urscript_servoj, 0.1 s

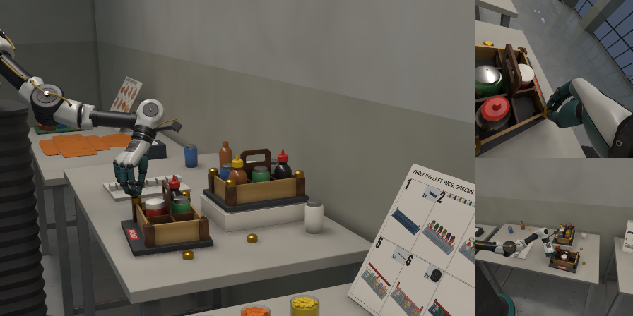R joints 21 53 48 16 -102 121, 238 -737 953, 0 -3 -100, -91 -42 1, 3, tips 15 37 124, 24 56 125, 7 56 125, -10 40 66, -22 39 60. Torso joints 457. Base. Camera -455 -2311 1431, 53 82 -23, 83 -55 -2
servoj([0.3651, 0.9169, 0.8360, 0.2721, -1.7864, 2.1179])
rq_move(246)
set_thumb([0.015, 0.037, 0.124])
set_index([0.024, 0.056, 0.125])
set_middle([0.007, 0.056, 0.125])
set_ring([-0.010, 0.040, 0.066])
set_little([-0.022, 0.039, 0.060])
set_torso([0.457])
set_base([0.000, 0.000, 0.0000])

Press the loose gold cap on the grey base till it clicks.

servoj([0.3775, 0.9030, 0.8059, 0.2542, -1.7646, 2.1140])
rq_move(245)
set_ring([-0.010, 0.041, 0.067])
set_little([-0.021, 0.039, 0.060])
